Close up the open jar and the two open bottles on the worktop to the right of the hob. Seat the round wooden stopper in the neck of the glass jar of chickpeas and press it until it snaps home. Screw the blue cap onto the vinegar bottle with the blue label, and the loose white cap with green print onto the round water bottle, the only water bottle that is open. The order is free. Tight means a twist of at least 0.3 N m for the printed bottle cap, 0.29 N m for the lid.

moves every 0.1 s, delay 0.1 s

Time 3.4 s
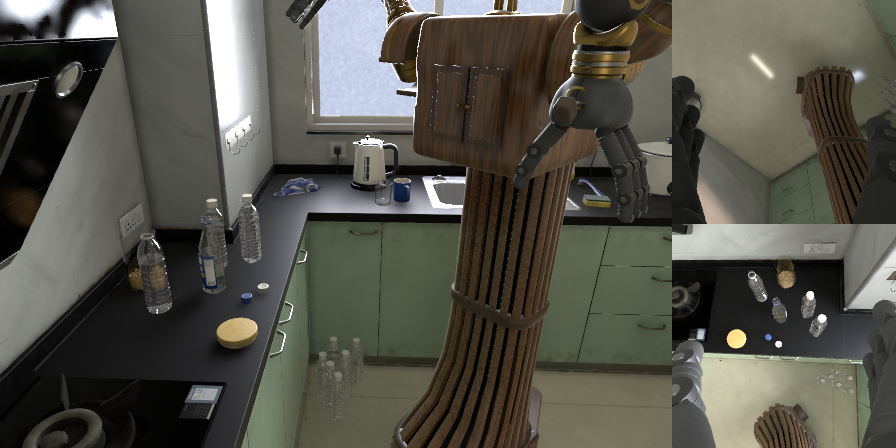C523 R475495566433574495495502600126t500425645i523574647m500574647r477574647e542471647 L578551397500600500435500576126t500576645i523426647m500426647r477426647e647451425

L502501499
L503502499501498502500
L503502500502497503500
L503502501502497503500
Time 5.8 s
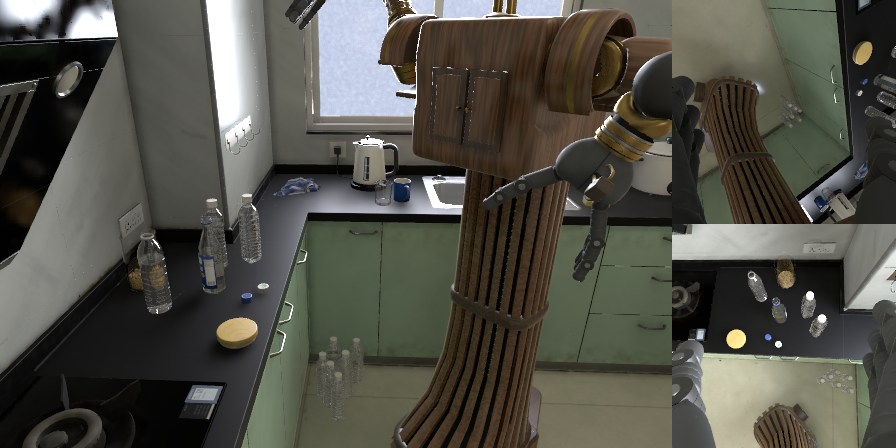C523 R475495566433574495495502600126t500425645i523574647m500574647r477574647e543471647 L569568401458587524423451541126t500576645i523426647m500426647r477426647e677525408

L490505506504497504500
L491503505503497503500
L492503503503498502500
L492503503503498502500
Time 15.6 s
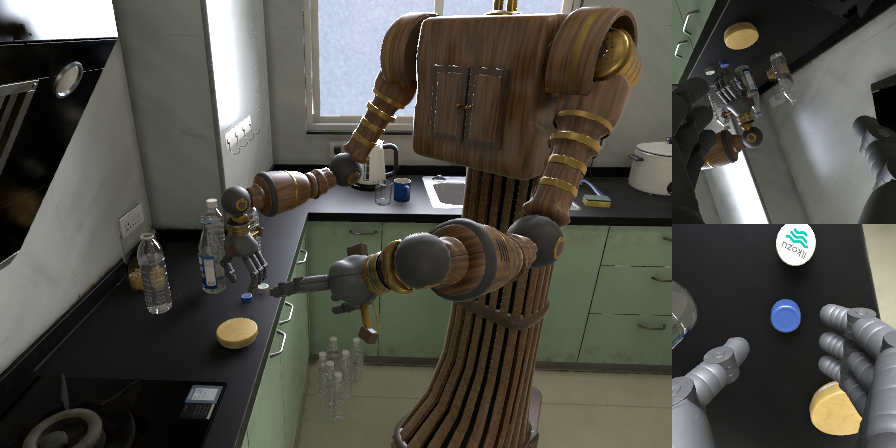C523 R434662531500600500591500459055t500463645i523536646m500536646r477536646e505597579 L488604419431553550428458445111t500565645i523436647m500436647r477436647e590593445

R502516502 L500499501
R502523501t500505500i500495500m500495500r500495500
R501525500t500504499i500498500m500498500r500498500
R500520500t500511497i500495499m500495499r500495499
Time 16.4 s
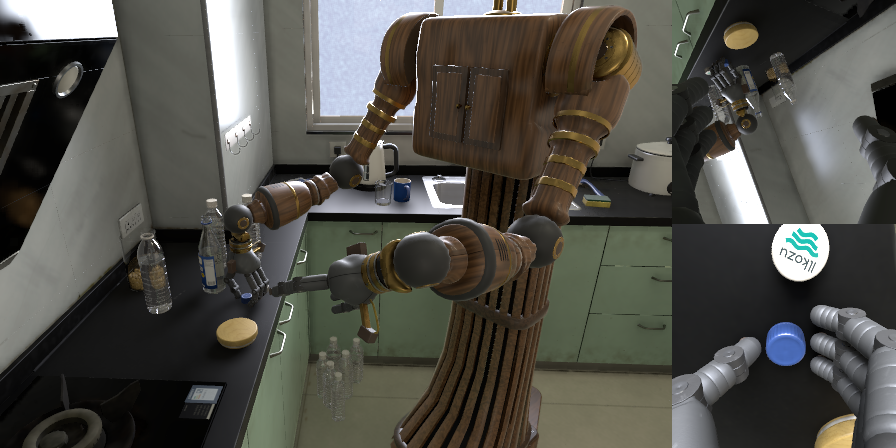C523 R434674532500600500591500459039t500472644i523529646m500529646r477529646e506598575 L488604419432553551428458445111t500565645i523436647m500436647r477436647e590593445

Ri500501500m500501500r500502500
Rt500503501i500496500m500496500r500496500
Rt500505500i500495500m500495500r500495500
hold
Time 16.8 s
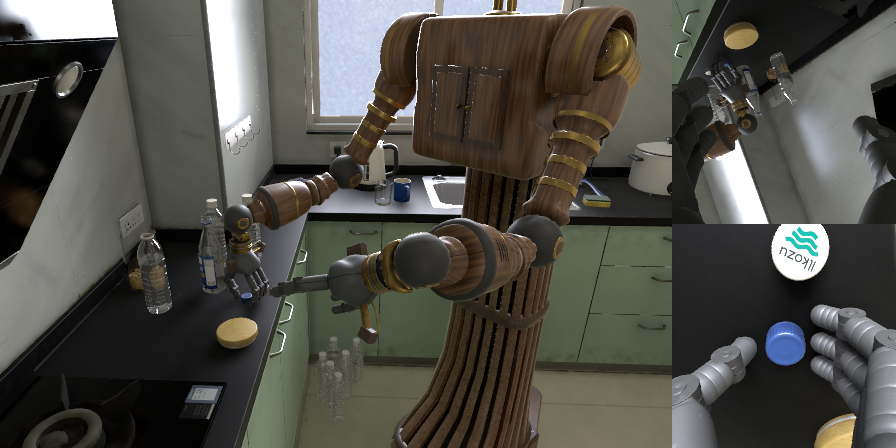C523 R434674532500600500591500459042t500469645i523529647m500529646r477529646e506598575 L488604419431553550428458445111t500565645i523436647m500436647r477436647e590593445

Rt500505500i500495500m500495500r500495500
Rt500505500i500495500m500495500r500495500
Rt500505500i500495500m500495500r500495500
Rt500505500i500495500m500495500r500495500
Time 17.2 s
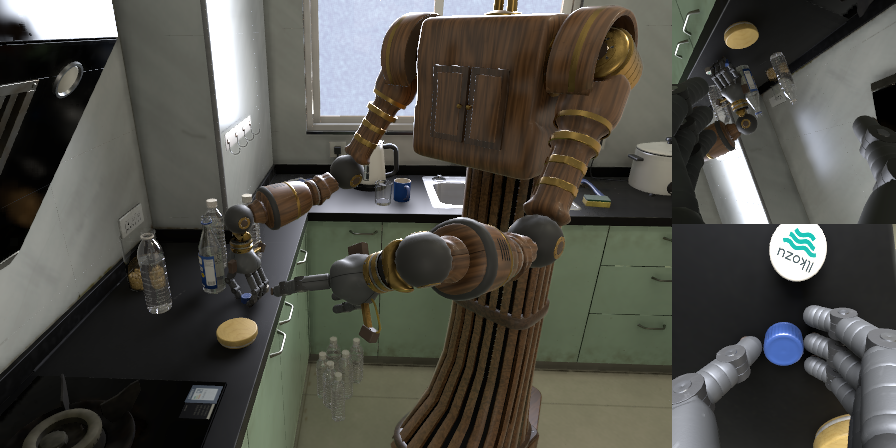C523 R435674532500600500591500459031t500473645i523523647m500523647r477523647e506598575 L488604419431552550428458445111t500565645i523436647m500436647r477436647e590593445

Rt500501500i500495500m500499500r500495500
Ri500495500r500495500
Ri500495500r500495500
Ri500495500r500495500
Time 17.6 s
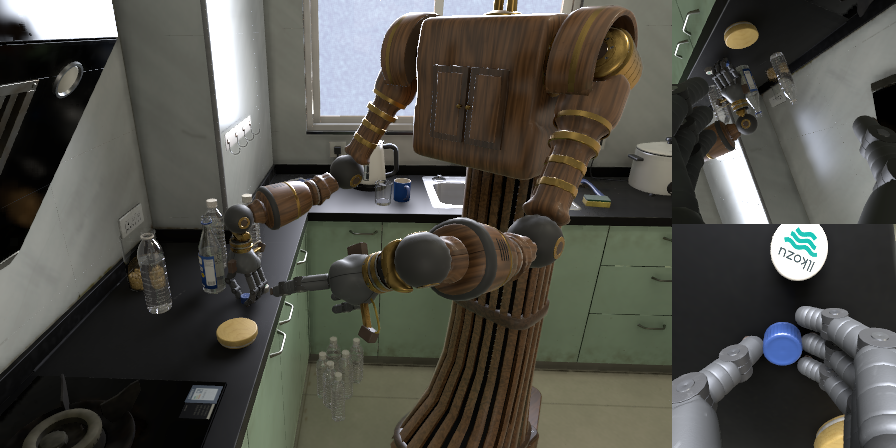C523 R435674532500600500591500459029t500475645i523517647m500521647r477517647e506598575 L488604419431552550428458445111t500565645i523436647m500436647r477436647e590593445

Ri500495500r500495500
Ri500495500r500495500
Ri500495500r500495500
Ri500495500r500495500
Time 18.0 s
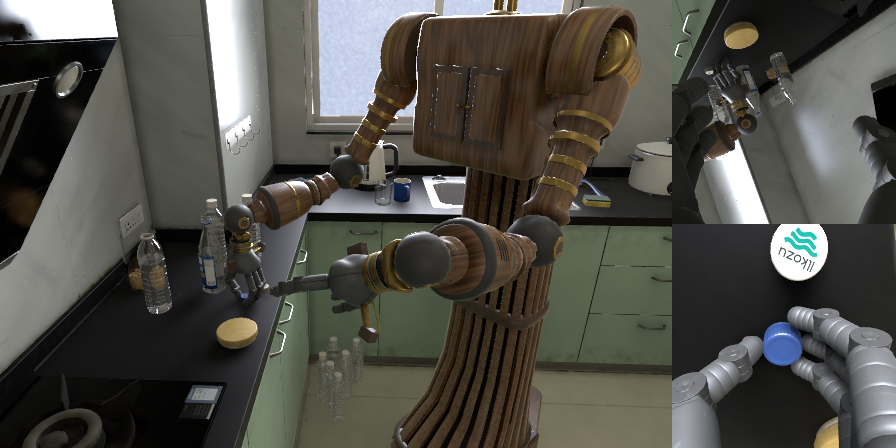C523 R435674532500600500591500459029t500475645i523511647m500522647r477511647e506598575 L488604419431553550428458445111t500565645i523436647m500436647r477436647e590593445

Ri500495500r500495500
Rt500502500i500499500r500499500
Rt500506498i500499499m500497499r500499499
Rt500510497i500498498m500495498r500498498
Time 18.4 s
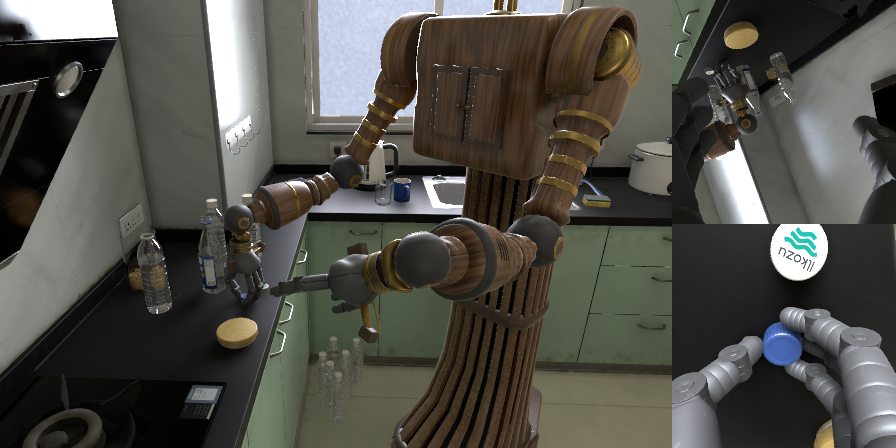C523 R435674532500600500591500459029t500475645i523506647m500522647r477506647e506598575 L488604419431552550428458445111t500565645i523436647m500436647r477436647e590593445

Rt500510497i500497498m500493498r500497498
hold
Rm500492498
hold
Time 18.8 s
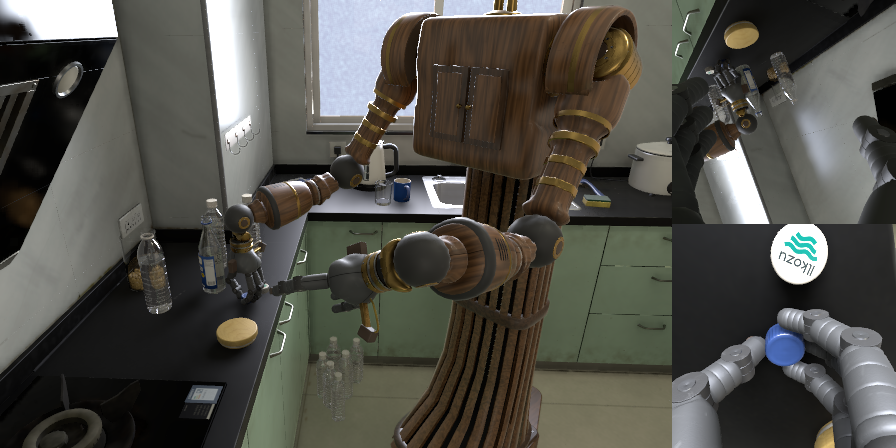C523 R435674532500600500591500459027t500478644i523504645m500522646r477505645e507598575 L488604419432553551427458445111t500565645i523436647m500436647r477436647e590593445

hold
hold
R500492497500499500500 L491503501503498500500
R501481494500497500500 L480507504506496499500
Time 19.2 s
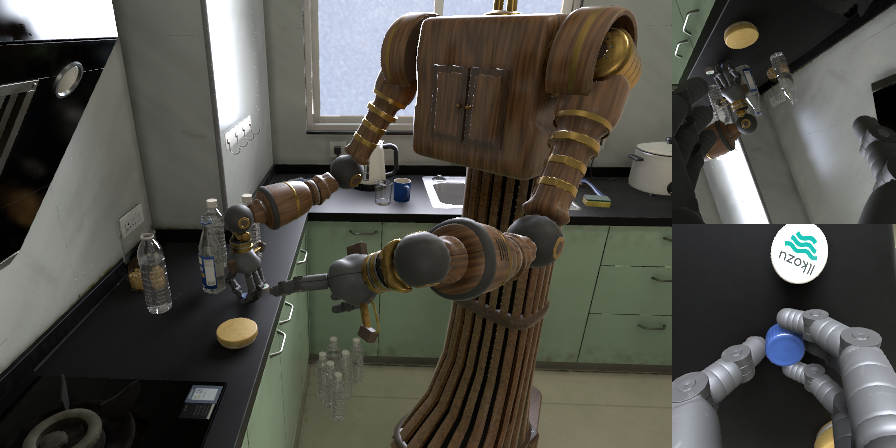C523 R435674532500600500591500459027t500478644i523504645m500522647r477504645e506598575 L487604419431552551428458445111t500565645i523436647m500436647r477436647e590593445

R502470490500492500500 L467512508510494499500
R502461486499487500500 L457516511514491500500
R497453488500485500500 L454519513518490502500
R491449494501486501500 L454518515520490505500
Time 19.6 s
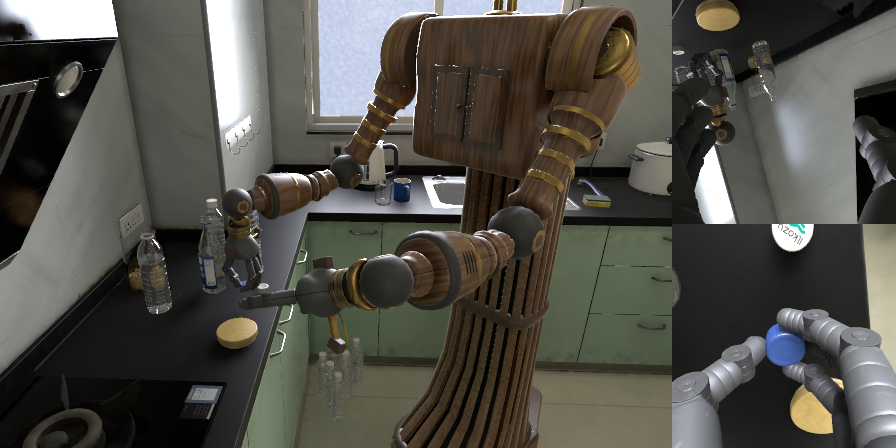C523 R435659527500600499596500473027t500478644i523504645m500522647r477504645e506598576 L471610423426543552434470431112t500565645i523436647m500436647r477436647e582589447

R487449499501487501500 L458514515521489508500
R484449503501488501500 L463511515521488509500
R483450507500488500500 L469509515519488509500
R483450509498488499500 L475506514517488509500
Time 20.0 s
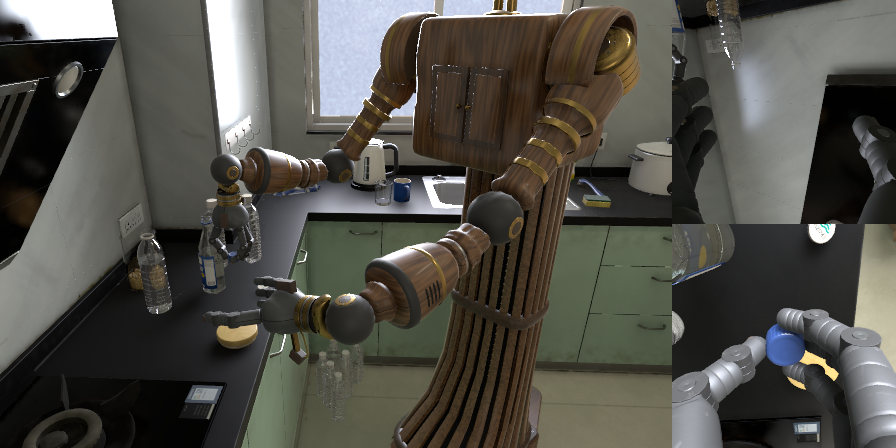C523 R429636527498600501600502493027t500478644i523504645m500522647r477504645e500594577 L453616429414517549449489415112t500565645i523436647m500436647r477436647e571582448

R482451511498488500500 L483504510513490507500
R482452514498487501500 L490503506508492505500
R481456521499488502500 L496501504504495503500
R478462527501489502500
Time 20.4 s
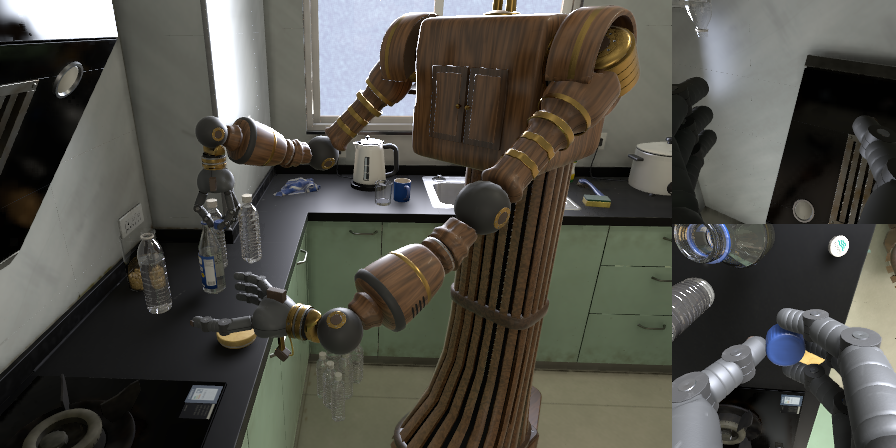C523 R421615532497600497599503513027t500478644i523504645m500522647r477504645e489585582 L446618433408501538462500408112t500565645i523436647m500436647r477436647e566578449

R474475532502489500500
R473490533502490498500 L498500500
R479502525502492498500
R488508514501495498500
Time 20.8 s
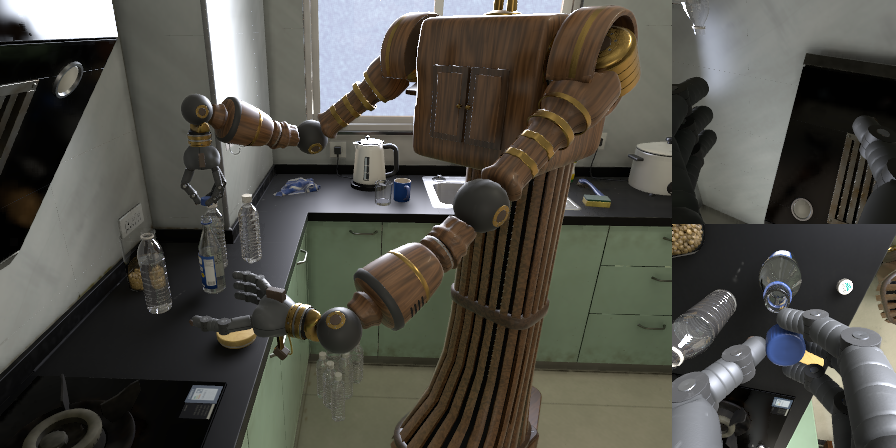C523 R410606546499600500596502528027t500478644i523504645m500522647r477504645e481575589 L445618433407500538462500407112t500565645i523436647m500436647r477436647e565577449

R496506506
R501501501500499500500
R502500500
R501500500 L502499500
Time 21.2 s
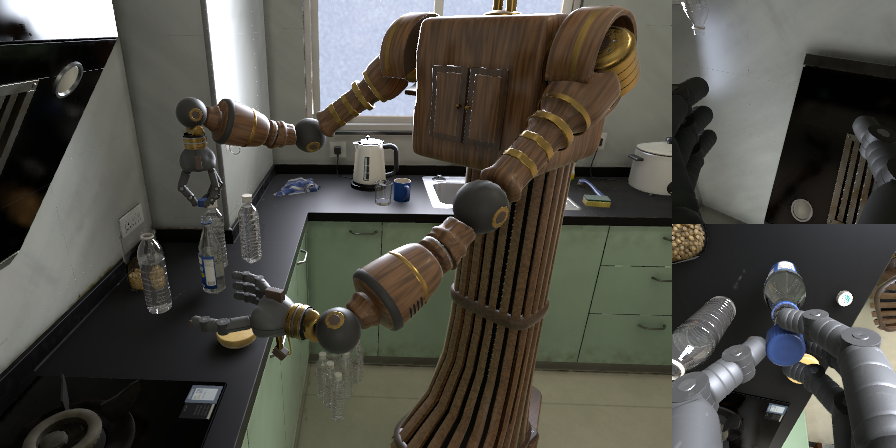C523 R408608549500600500595500532027t500478644i523504645m500522647r477504645e480574589 L445618433407500538462500407112t500565645i523436647m500436647r477436647e565577450

hold
hold
hold
R500499497
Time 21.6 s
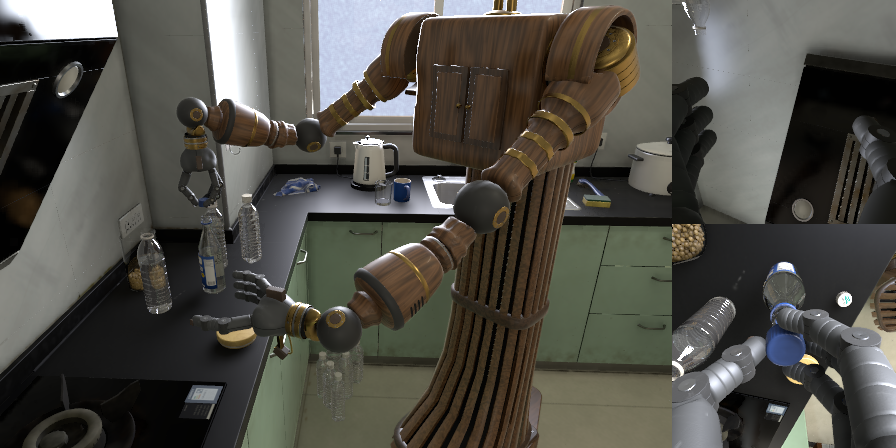C523 R408609549500600500595500532027t500478644i523504645m500522647r477504645e480574589 L446618434407500538462500407112t500565645i523436647m500436647r477436647e565578450

R500499497
hold
R500500500
R500500501m500490498
L500500501
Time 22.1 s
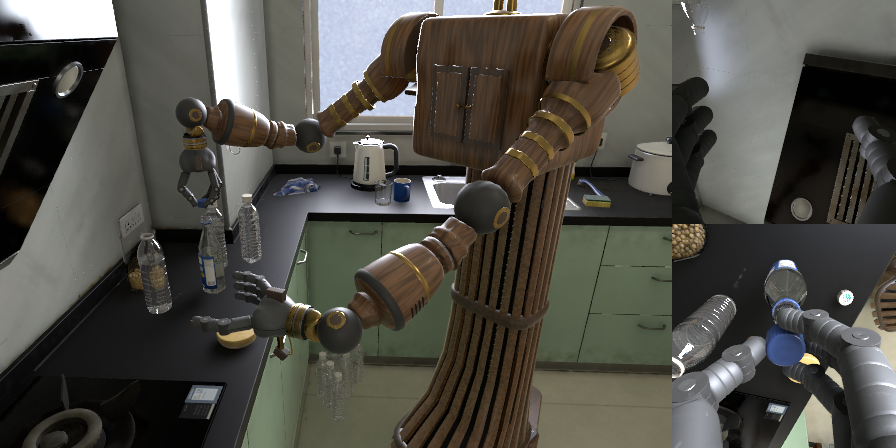C523 R408609548500600500595500532027t500478644i523504645m500522647r477504645e480574588 L446617433407500537463500407112t500565645i523436647m500436647r477436647e565578450

hold
R501502500
R501504500
R501505500500501500500
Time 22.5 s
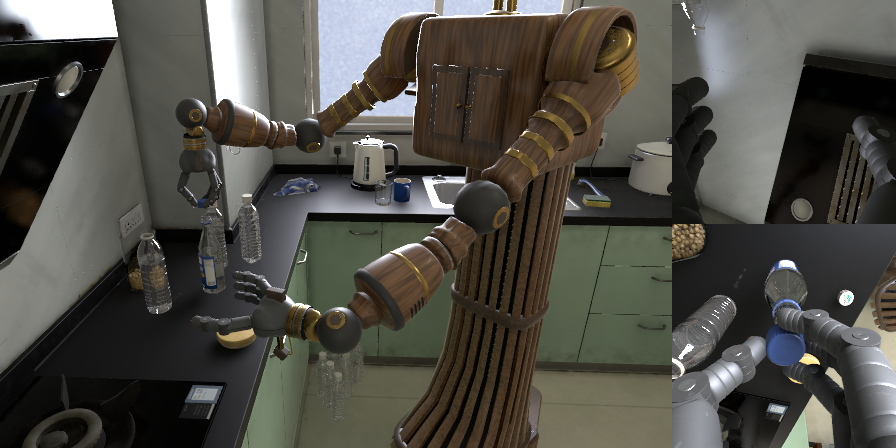C523 R408609548500600500595500532027t500478644i523504645m500522647r477504645e480574588 L446618433407500538462500407112t500565645i523436647m500436647r477436647e565578450

R500506501
R500506501
R502505501
R502504501
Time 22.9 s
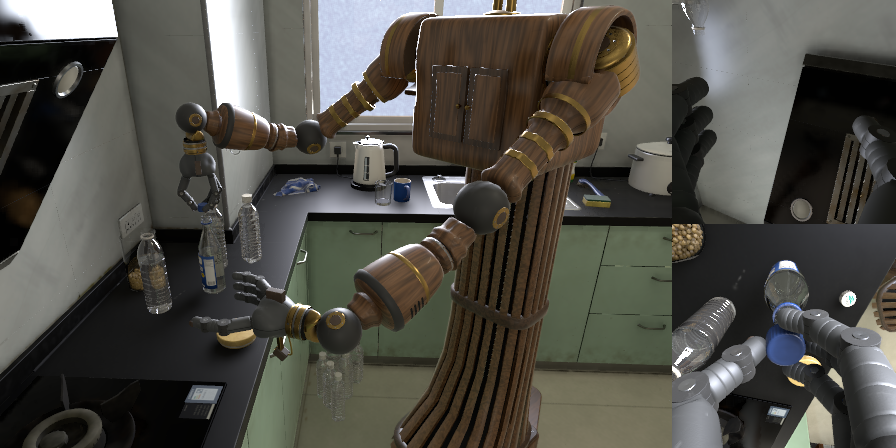C523 R407612548500600500595500531027t500478644i523504645m500522647r477504645e480575588 L446618433407500537463500407112t500565645i523436647m500436647r477436647e566578450

R501505501500501500500
R499506501
R499506500
R500505500
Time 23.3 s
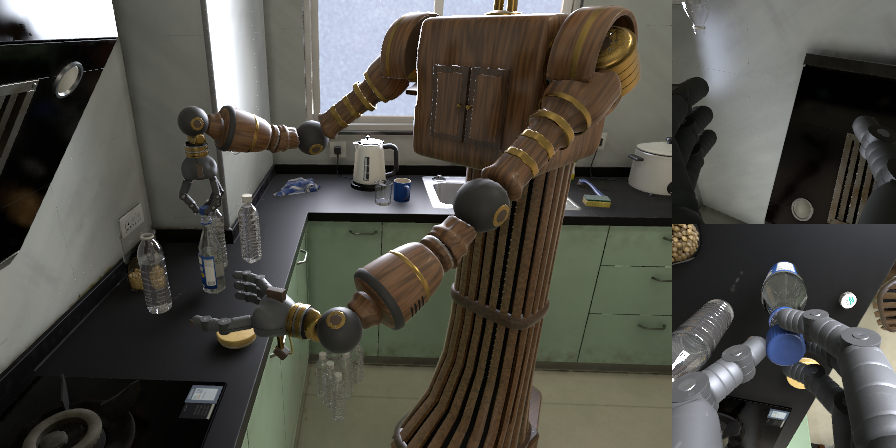C523 R408614548500600500595500530027t500478644i523504645m500522647r477504645e481576588 L446618433407500538462500407112t500565645i523436647m500436647r477436647e565577449

R501504500
R501504500
R501505500
R500506500
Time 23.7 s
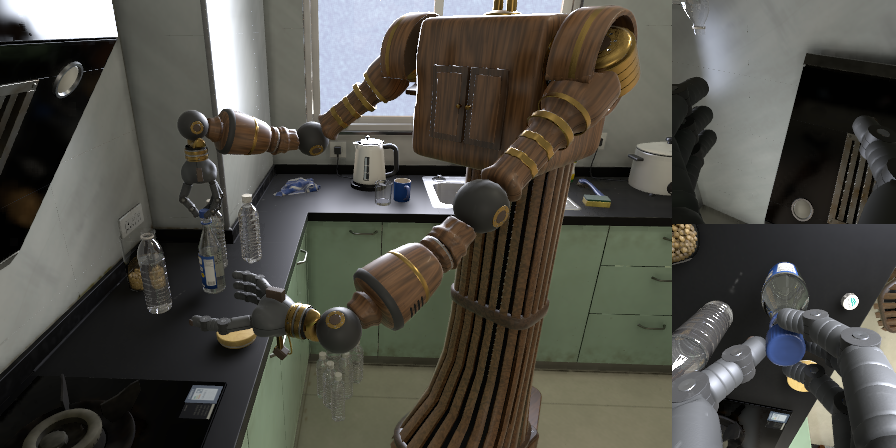C523 R408616548500600500595500530027t500478644i523504645m500522647r477504645e481576588 L446617433407500538462500407112t500565645i523436647m500436647r477436647e565577450

R500507500i500499500m500489497r500498500
R500506500
R500505500
R501504501 L501499500
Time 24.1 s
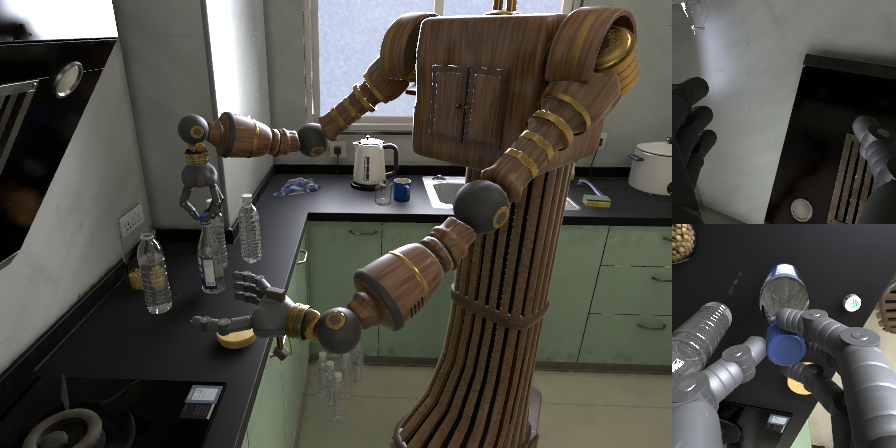C523 R408619548500600500595500530027t500478644i523504645m500522647r477503645e482577588 L445618433407500538462500407112t500565645i523436647m500436647r477436647e565577450

R502506502
R500509500 L500499499
R499500499 L499501501
Rt500507499m500491498 L498502501
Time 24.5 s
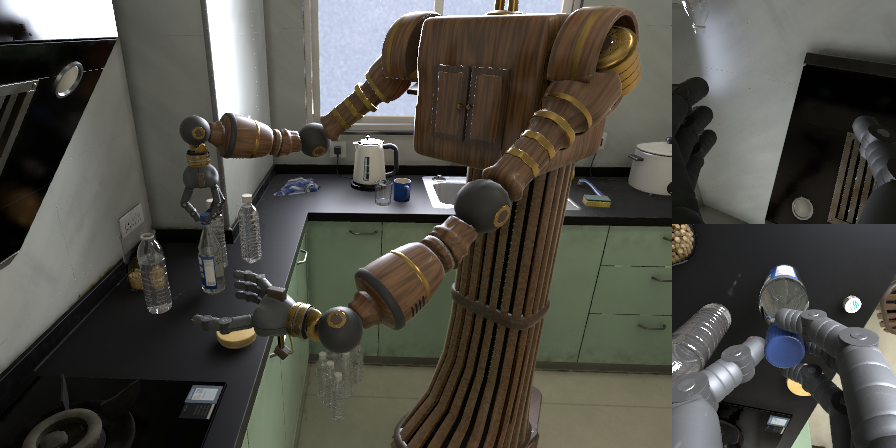C523 R408620548500600500595500530026t500478644i523503645m500522646r477502645e482577587 L446617433407500538462500407112t500565645i523436647m500436647r477436647e565577450

hold
Rm500489497
hold
hold
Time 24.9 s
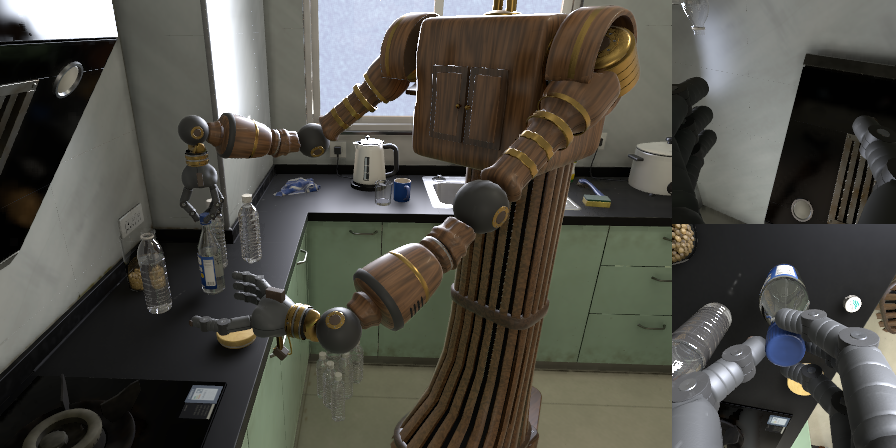C523 R408619548500600500595500531027t500478645i523503645m500522647r477502645e482577587 L445618433407500537463500407112t500565645i523436647m500436647r477436647e565577450

L499500501
R501502501t500508498i500498500m500488497
R501503501500505500500
R501504501500515500500
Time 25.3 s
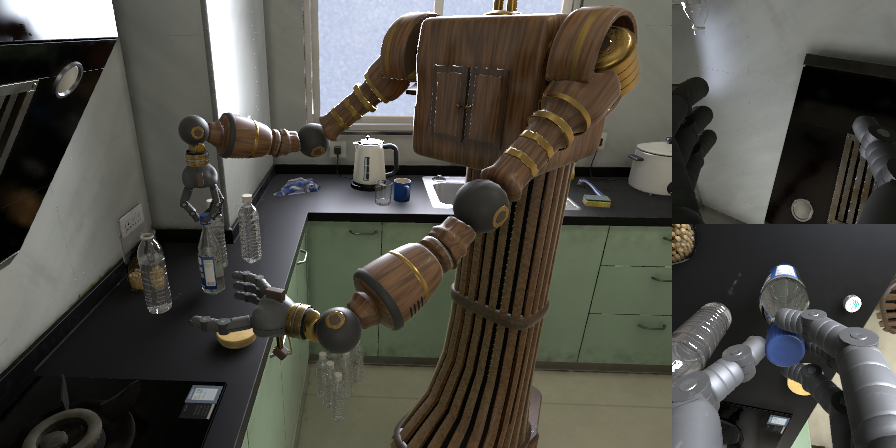C523 R408620548500600500595500530026t500478645i523503645m500522647r477502645e482577588 L445618433407500538462500407112t500565645i523436647m500436647r477436647e565577449

R502504501500524500500
R501503501500530500500
R500503502500534500500
R499503502500535500500 L498500500
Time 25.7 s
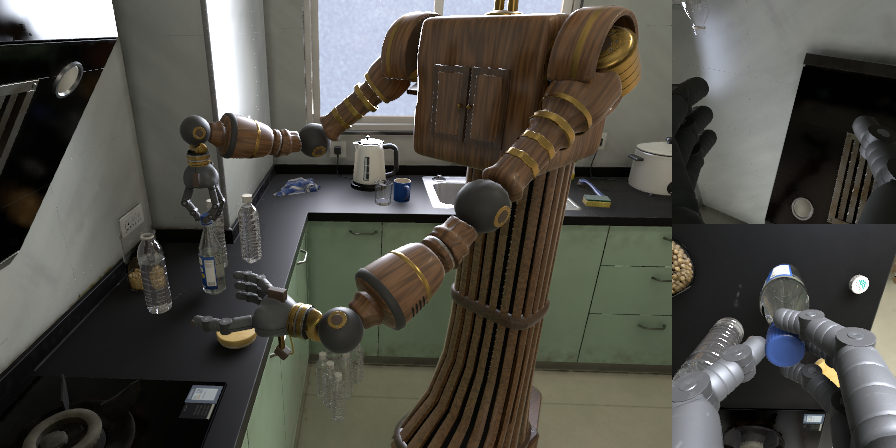C523 R408620548500600500600500498026t500478645i523502645m500522647r477502645e482577588 L446617433407500537463500407112t500565645i523436647m500436647r477436647e565577449

R499503501500535500500
R499503501500535500500
R500503501500535500500
R500503501500535500500
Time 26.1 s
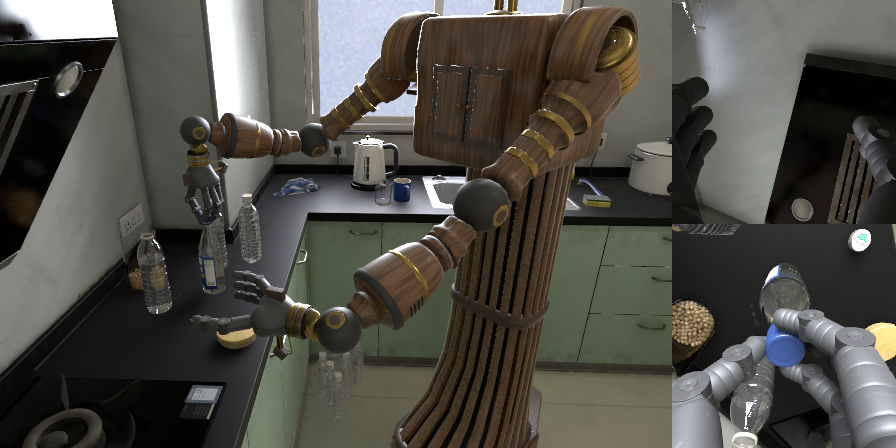C523 R408620548499600500585500448026t500478645i523502645m500522647r477502645e483577588 L446617433407500538462500407112t500565645i523436647m500436647r477436647e565577449

R499502501500535500500
R500502500500535499500 L500500500
R500503500500535499500 L500500500
R500503500500535500500
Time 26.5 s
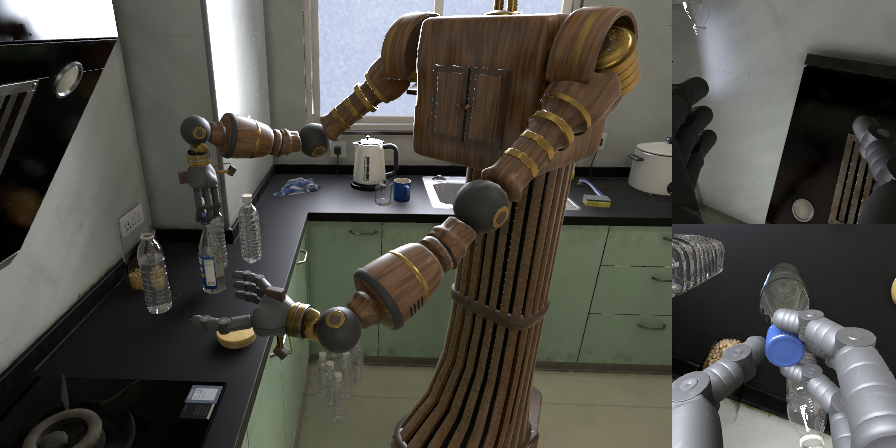C523 R408620549500600500547500412026t500478645i523502645m500522647r477502645e483578588 L445618434407500538462500407112t500565645i523436647m500436647r477436647e565577450

R500502499500535500500 L500501499
R499502499500535500500 L500500499
R499502500500535500500
R500502500500535500500 L500500500
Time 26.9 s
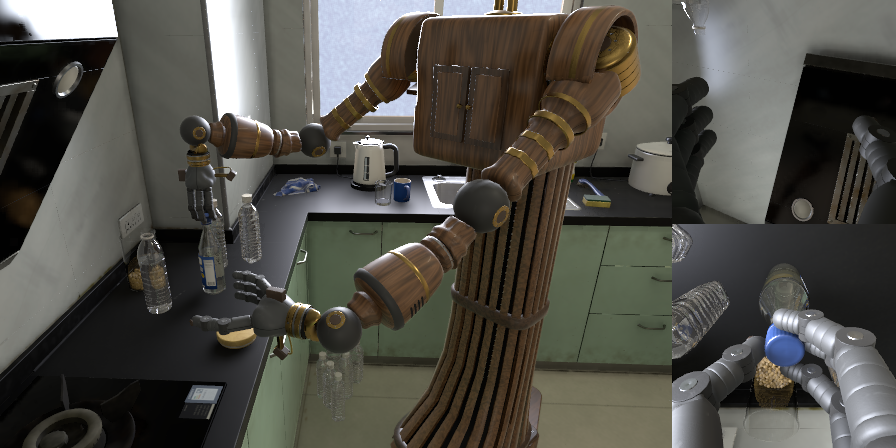C523 R408620548500600500496500400026t500478645i523502645m500522647r477502645e483578588 L446618433407500538462500407112t500565645i523436647m500436647r477436647e565577450

R500502501500535500500
R500502501500536500500 L499500501
R500502501500536500500
R500502501500535500500
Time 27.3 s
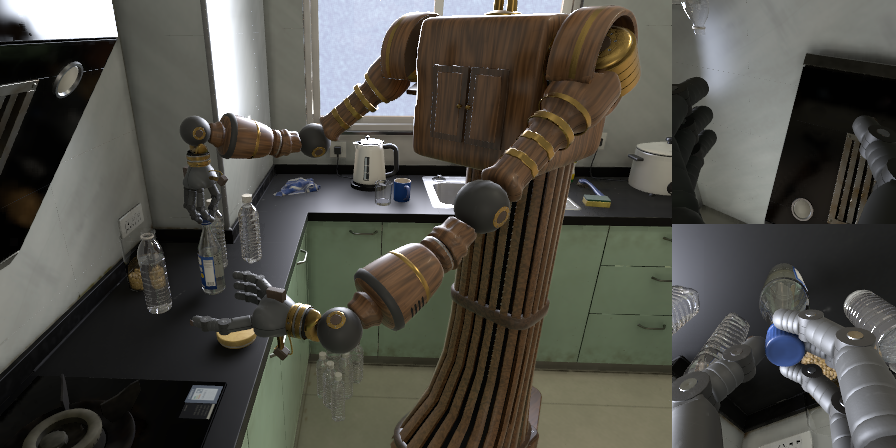C523 R408620548499600500445500416026t500478645i523502645m500522647r477502645e483578588 L446618433407500538462500407112t500565645i523436647m500436647r477436647e565577450

R499502501500535500500
R499502501500535500500 L500500500
R500501501500535500500
R500502501500535500500
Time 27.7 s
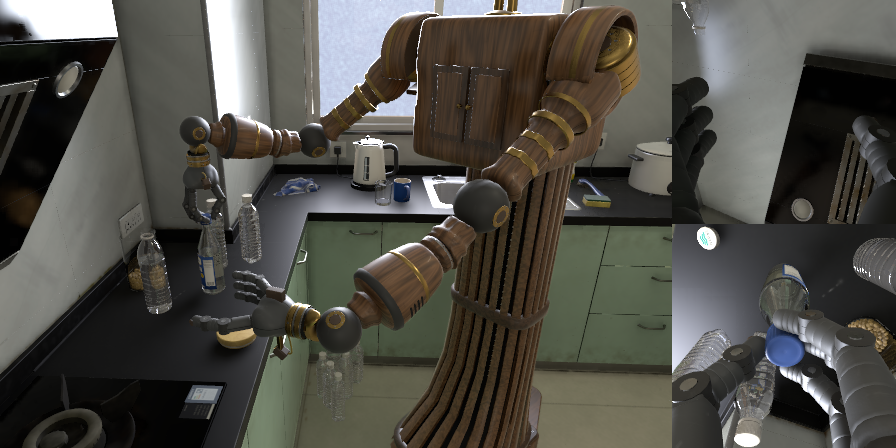C523 R408620548499600500410500456026t500478645i523502645m500522647r477502645e483578588 L446618433407500538462500407112t500565645i523436647m500436647r477436647e565577449

R500502501500534500500
R500501501500530500500
R500501501500523500500
R500501501500512500500
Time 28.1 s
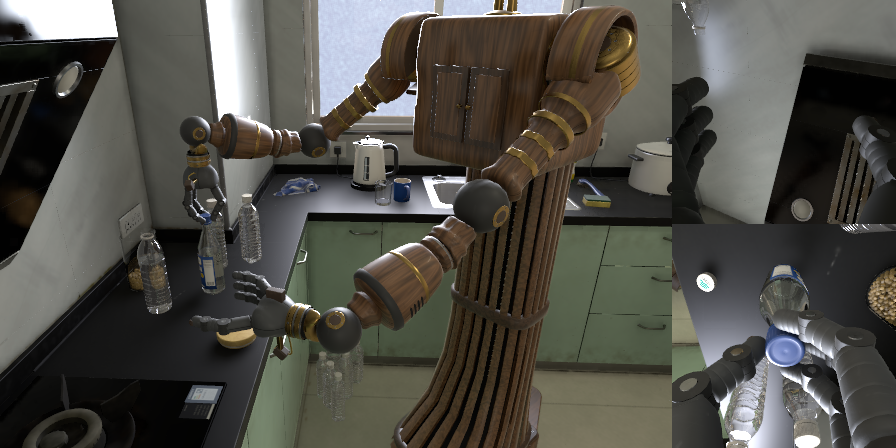C523 R408620548499600500400499504026t500478645i523502645m500522647r477502645e483578588 L446618433407500538462500407112t500565645i523436647m500436647r477436647e565577449

hold
hold
R501501500t500510497i500498499m500486496r500498499
R502501500t500520492i500494496m500481493r500493496
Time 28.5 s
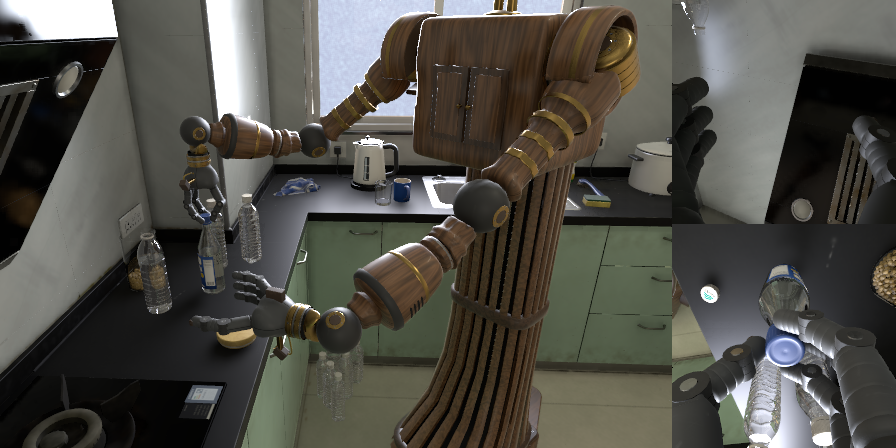C523 R408620548499600500401499515026t500478645i523502645m500522647r477502645e483578588 L445618433407500538462500407112t500565645i523436647m500436647r477436647e565577449

R503501500t500529486i500489494m500477491r500488494
R505500500500499501500m500476491 L501499501
R503498501500498501500m500472489r500494497
R501495501500498501500t500523489r500496498 L500499501
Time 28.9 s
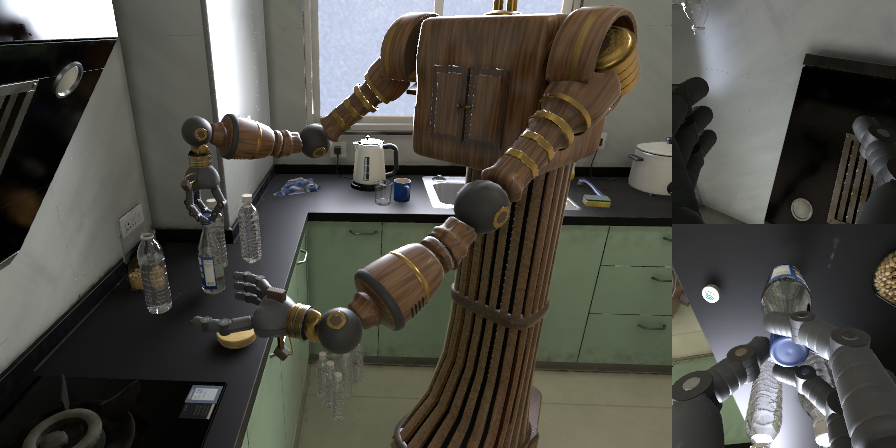C523 R410620548499600500401499514025t500483644i523493640m500525647r477494641e484578589 L446618433407500537463500407112t500565645i523436647m500436647r477436647e565577450

R499491500500498502500m500468488 L499500500
R499488500500498502500i500499500
R500486500
R502487500t500521490i500499500m500466487r500499500
